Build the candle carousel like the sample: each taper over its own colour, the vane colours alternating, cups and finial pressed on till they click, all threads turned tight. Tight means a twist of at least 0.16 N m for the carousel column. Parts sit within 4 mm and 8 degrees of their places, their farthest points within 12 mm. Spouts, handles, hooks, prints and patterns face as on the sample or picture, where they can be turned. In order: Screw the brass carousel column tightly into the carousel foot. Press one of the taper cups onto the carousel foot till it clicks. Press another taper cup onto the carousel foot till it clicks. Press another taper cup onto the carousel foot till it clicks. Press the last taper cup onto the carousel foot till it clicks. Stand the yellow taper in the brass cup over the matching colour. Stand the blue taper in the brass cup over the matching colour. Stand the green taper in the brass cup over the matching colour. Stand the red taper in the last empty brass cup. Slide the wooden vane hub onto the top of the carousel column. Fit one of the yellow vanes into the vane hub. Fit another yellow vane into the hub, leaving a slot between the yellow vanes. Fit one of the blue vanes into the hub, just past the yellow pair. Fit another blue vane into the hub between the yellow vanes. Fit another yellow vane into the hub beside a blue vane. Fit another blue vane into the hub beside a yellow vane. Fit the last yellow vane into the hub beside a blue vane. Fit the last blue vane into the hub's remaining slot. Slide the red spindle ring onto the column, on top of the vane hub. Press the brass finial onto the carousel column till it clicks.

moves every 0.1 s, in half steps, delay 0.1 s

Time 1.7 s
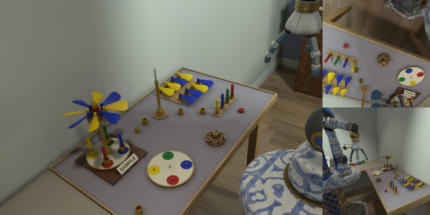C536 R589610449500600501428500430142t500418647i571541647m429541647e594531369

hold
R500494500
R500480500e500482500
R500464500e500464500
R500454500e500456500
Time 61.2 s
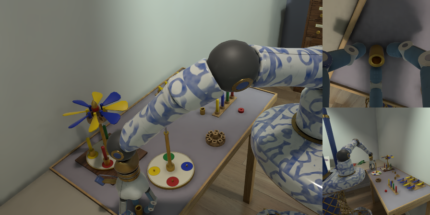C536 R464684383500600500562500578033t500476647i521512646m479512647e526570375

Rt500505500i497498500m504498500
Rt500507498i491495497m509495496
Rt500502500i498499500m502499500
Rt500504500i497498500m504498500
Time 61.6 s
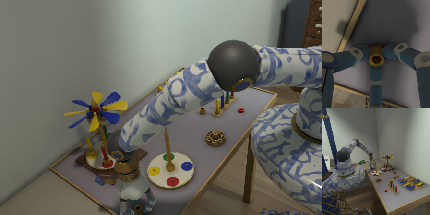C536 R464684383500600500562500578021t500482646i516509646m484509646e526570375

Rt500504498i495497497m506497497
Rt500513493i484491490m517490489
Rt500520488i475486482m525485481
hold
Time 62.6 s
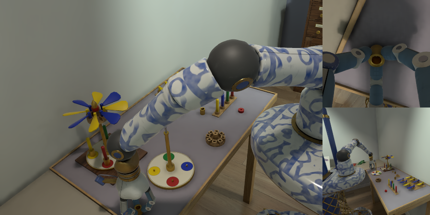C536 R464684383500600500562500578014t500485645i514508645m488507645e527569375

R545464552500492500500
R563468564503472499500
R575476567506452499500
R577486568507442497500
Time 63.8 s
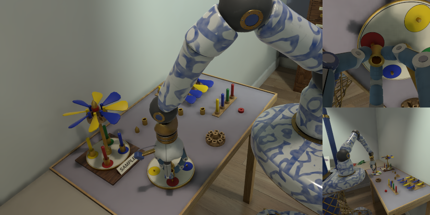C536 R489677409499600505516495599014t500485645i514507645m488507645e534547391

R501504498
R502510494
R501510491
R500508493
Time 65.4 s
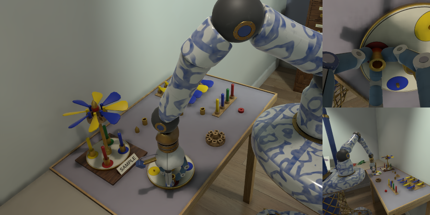C536 R489684408499600505517495599014t500486644i512509644m487507644e530552390

R502496501
R502490501
Ri477485485m524487484
R500492500
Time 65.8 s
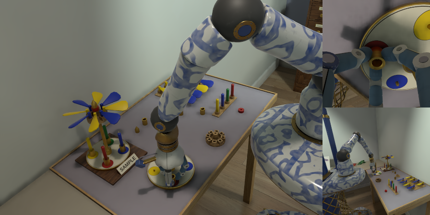C536 R490683408500600505516495599014t500485645i513509644m486507645e531552390

hold
hold
R500496500t500514492i482489488m519490488
R500500500t500505498i494496497m507496497
Rt500499500i501500500m499500500
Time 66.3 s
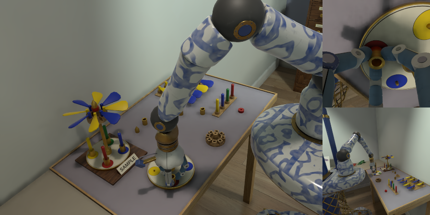C536 R489683408500600505516495598015t500485645i513508645m486507645e531552390

Rt500499500i501501500m499501500
Rt500498500i501501500m499501500
Ri502501500m499501500
Rt500495500i504502500m496502500
Rt500495500i505502500m495503500
Rt500495501i505502501m496503501
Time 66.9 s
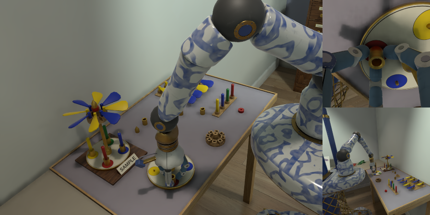C536 R489683408500600505516495599023t500480646i517510646m483509645e531552390

R502498501
R502482501t500498501m499502501
R501468498
R510470492
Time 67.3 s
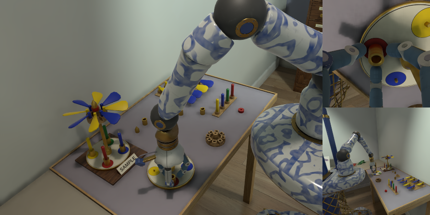C536 R490681408499600505517495598031t500476647i521512647m480512646e532551390

R522476486
R543466476m499500500
R562454472
R570442485
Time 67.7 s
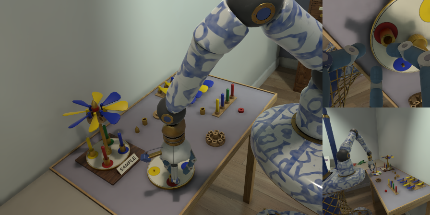C536 R496673404499600505517495598032t500476647i521512647m479512647e538544388

R564436509
R546436543
R527440571
R503448596501506498500e521476541
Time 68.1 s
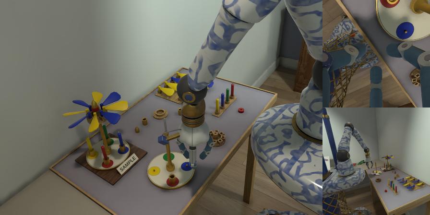C536 R508660409499600505516495599032t500476647i521512647m479512647e552531390

R486458611500516500500e498492539
R470472617498528499500
R459484619498538499500
R449494615499544502500
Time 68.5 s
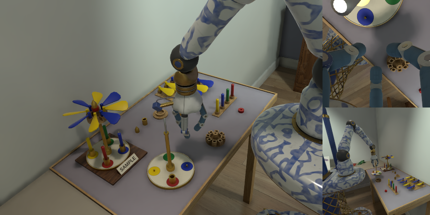C536 R504652432500600504531496595032t500476647i521512647m479512647e553529400

R444502612501546503500
R441510607499546502500
R434518605499546502500
R428528601499544502500
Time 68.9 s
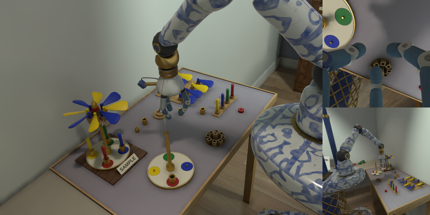C536 R492653457501600502562498579032t500476647i521512647m479512647e540538409

R426536593499544502500
R423546586501546503500
R421556579501544503500
R422564566501538503500
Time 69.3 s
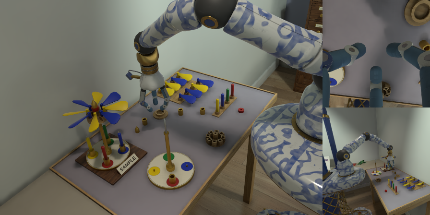C536 R476662477501600501584498554032t500476647i521512647m479512647e525557422

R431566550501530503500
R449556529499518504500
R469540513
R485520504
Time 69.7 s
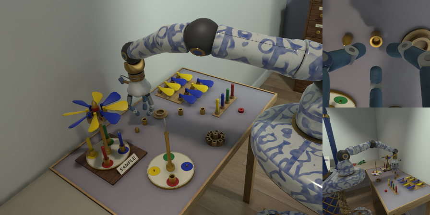C536 R464674486501600499593499537032t500476647i521512647m479512647e519580434

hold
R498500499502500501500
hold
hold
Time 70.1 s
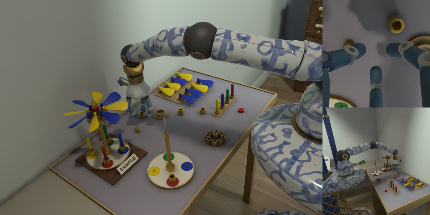C536 R463676486500600500593500537032t500476647i521512647m479512647e519583435

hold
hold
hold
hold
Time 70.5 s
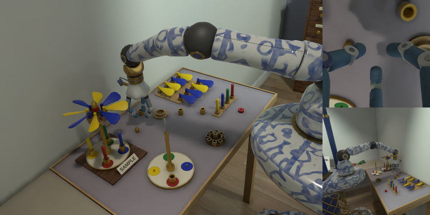C536 R462676486500600500593500537032t500476647i521512647m479512647e519583435

R514496490
R530492477
R548492457
R557496447e508436445
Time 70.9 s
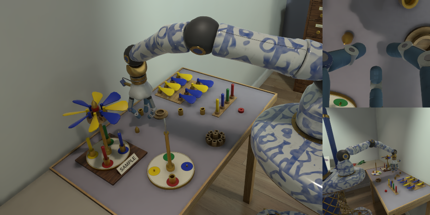C536 R467675483500600500593500537032t500476647i521512647m479512647e519578432

R549502456e507456457
R534508470e505476474
R519508486e501492491
Re499500497
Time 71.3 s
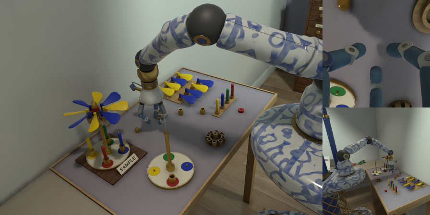C536 R476676475500600501593500537032t500476647i521512647m479512647e520568423

R500500500
hold
hold
hold
R514496490
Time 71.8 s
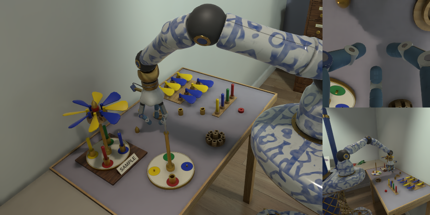C536 R476676474500600501593500537032t500476647i521512647m479512647e520568423

R530494477
R548492460
R558496450
R549502456
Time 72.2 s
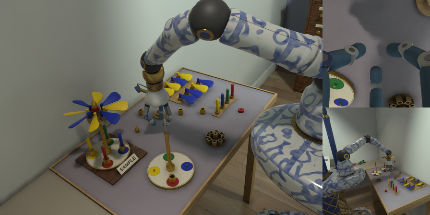C536 R482675470500600501593500537032t500476647i521512647m479512647e523562419

R533508469498500499500
R516506484
hold
hold
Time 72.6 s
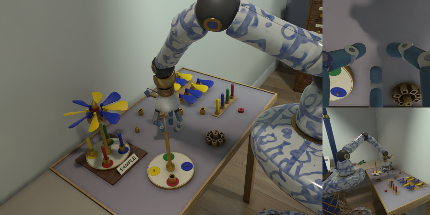C536 R490676463500600500593500537032t500476647i521512647m479512647e525556416

hold
R514502490
R530506477
R539506466
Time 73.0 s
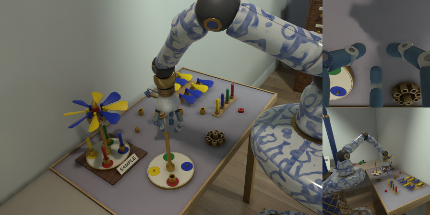C536 R491676462500600500593500537032t500476647i521512647m479512647e526556415

R542506463
R542506463
R539508466
R527518477
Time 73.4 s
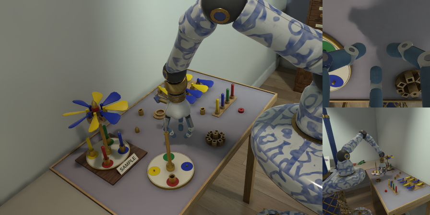C536 R500678454500600500593500537032t500476647i521512647m479512647e529551413

R515526488
R505528496
R501526498
R500516500
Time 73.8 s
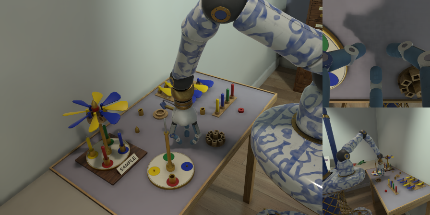C536 R504683451500600500593500537032t500476647i521512647m479512647e528551413

hold
hold
Rt500503500i498499500m502499500
Rt500509500i493496500m507496500
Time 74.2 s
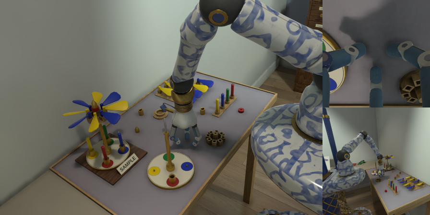C536 R504685451500600500593500537032t500476647i521512647m479512647e527553414

Rt500505500i497498500m504498500
Rt500507497i491495496m509495496
Rt500502500i498499500m502499500
Rt500504500i497498500m503498500
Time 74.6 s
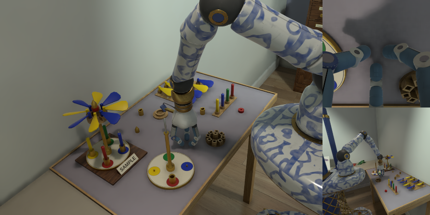C536 R504685451500600500593500537017t500484645i514508645m485508645e527553414

Rm501500502
Ri497498501m503498501
Rt500507497i491495496m509495496
Rt500501500i499499500m502499500
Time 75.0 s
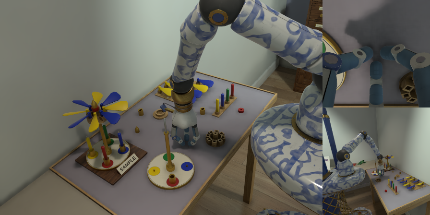C536 R504685451500600500593500537012t500487646i512507647m487507647e527553414

Rt500505498i493496496m507496496
Rt500497502i503502502m497502502
hold
hold
R508478491t500493500i507504501m493504501
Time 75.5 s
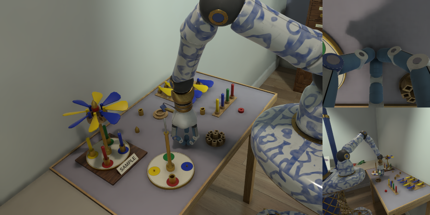C536 R504685451500600500593500537006t500488646i509505645m490506646e527553414

R518452481t500488500i511506500m490506500
R528424461t500488500i511506500m489506500
R534404446
R531394439
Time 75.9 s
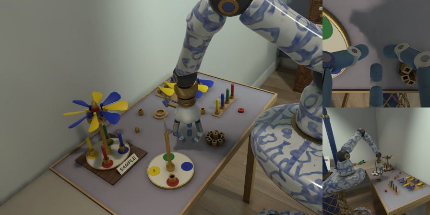C536 R507675446500600500593500537027t500478647i518511646m482511646e534544409

R522392438499494497500
R507394440499472497500
R491398441499448497500e585452473
R467396444499430497500
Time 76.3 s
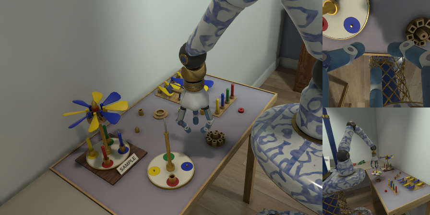C536 R511652433499600500589501545036t500474647i522513646m477513647e554529398

R441398451501422498500
R420418466500430500500
R415446479498448499500
R425472490498468499500
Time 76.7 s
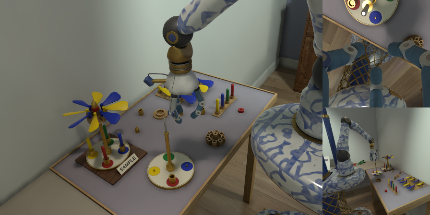C536 R500631423499600500555500583036t500474647i522513646m477513647e564524397

R445494499500488500500
R473520501
R490544501506500499500
R498568499517500492500
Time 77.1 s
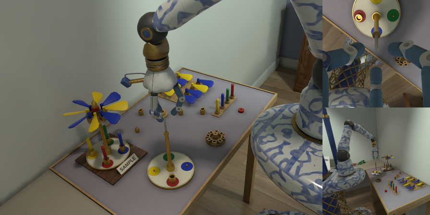C536 R488630422500600500543500590036t500474647i522513646m477513647e555528395

R497586493532500485500
R496596492549500477500e435590399
R496598492558500474500e436620380
R496592492547500481500
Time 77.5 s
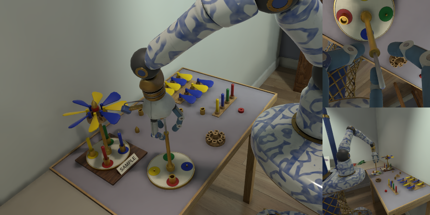C536 R488647422512597522542475587036t500474647i522513646m477513647e543541382

R499588494531500489500
R501592498516500494500
R500594500
R499576502
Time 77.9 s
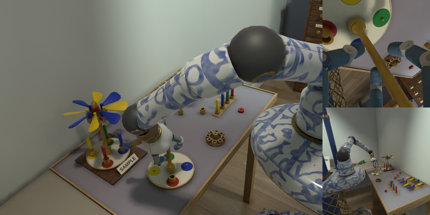C536 R488667421523586546537449577036t500474647i522513646m477513647e534563368

R500552500
R501526498
hold
hold
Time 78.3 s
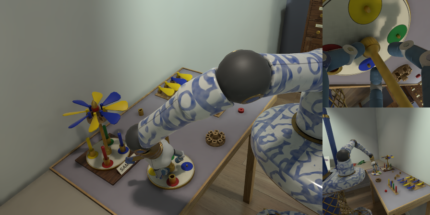C536 R488680421523586546537449577036t500474647i522513646m477513647e530572368

hold
R498504499
R499510497t500503500i498499500m502499500
Rt500505500i496498500m504498500
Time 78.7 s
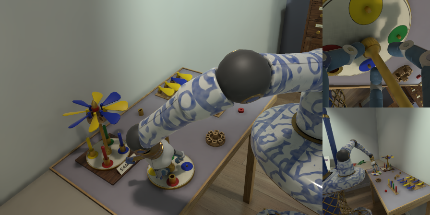C536 R488680421522586546537449578036t500474647i522513646m477513647e530572368

R500502500t500505500m504498500
Rt500505500i496498500m504498500
Rt500500499i496498500m504498500
Rt500499499i496498500m504498500
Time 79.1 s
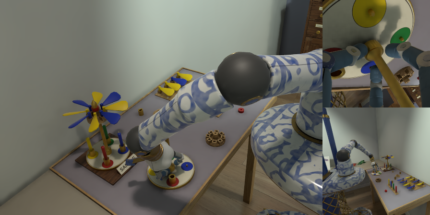C536 R488681420522586546537449578028t500478647i519511646m481511647e530573367

Ri496498500m504498500
Ri496498500m504497500
Ri496498500m504497500
Rt500499500i496497500m504497500
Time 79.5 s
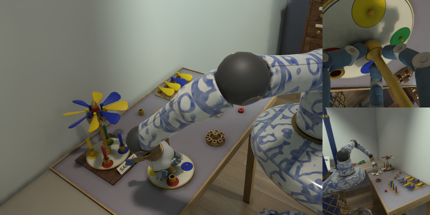C536 R488681421522586546537449578022t500477646i515509647m485509647e530573368

Ri496497500m505498500
Ri496497500m501500500
Rt500507498i491495495m510495495
Rt500522490i474485480m527485480
Rt500532480i463479462m538478462
